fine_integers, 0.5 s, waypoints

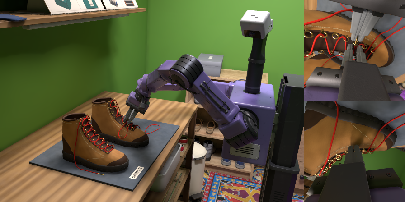R 583 44 112, 11 80 -59, -85 -23 -47, 3. L 569 87 117, 47 8 -88, -85 -23 -47, 12. Base. Camera 58 1267 671, 30 -89 -34, -94 -33 4
58309,4436,11171,-19117,11551,4513,306,56889,8683,11737,-21633,16860,-4689,1194,0,0,0

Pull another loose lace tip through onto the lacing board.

58547,1190,10990,-19386,12979,4976,9,56593,9321,13086,-20980,17421,-4849,1209,-4,0,-10
